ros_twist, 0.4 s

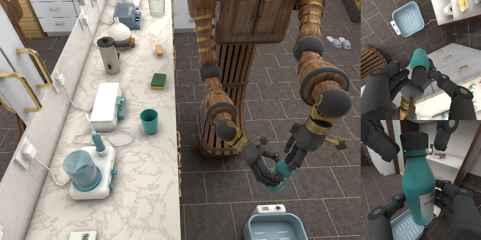R 746 -4 935, 67 71 -23, 74 -66 14, 51, tips 0 -36 144, 23 31 146, 0 33 146, -23 32 147. L 744 12 1030, 8 -12 -99, 86 -49 13, 49, tips 0 35 145, 23 -32 147, 0 -32 147, -23 -32 147. Camera 1140 -357 1699, -65 2 -76, 4 100 0

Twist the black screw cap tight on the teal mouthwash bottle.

right_twist: {linear: {x: -0.002, y: 0.000, z: 0.000}, angular: {x: 0.00, y: 0.00, z: 0.00}}
right_gripper: {position: 0.036}
right_thumb: {thumb_x: 0.000, thumb_y: 0.000, thumb_z: 0.000}
right_index: {index_x: 0.000, index_y: 0.000, index_z: 0.000}
right_middle: {middle_x: 0.000, middle_y: 0.000, middle_z: 0.000}
right_ring: {ring_x: 0.000, ring_y: 0.000, ring_z: 0.000}
left_twist: {linear: {x: -0.002, y: 0.000, z: 0.000}, angular: {x: 0.00, y: 0.00, z: 0.00}}
left_gripper: {position: 0.050}
left_thumb: {thumb_x: 0.000, thumb_y: 0.000, thumb_z: 0.000}
left_index: {index_x: 0.000, index_y: 0.000, index_z: 0.000}
left_middle: {middle_x: 0.000, middle_y: 0.000, middle_z: 0.000}
left_ring: {ring_x: 0.000, ring_y: 0.000, ring_z: 0.000}
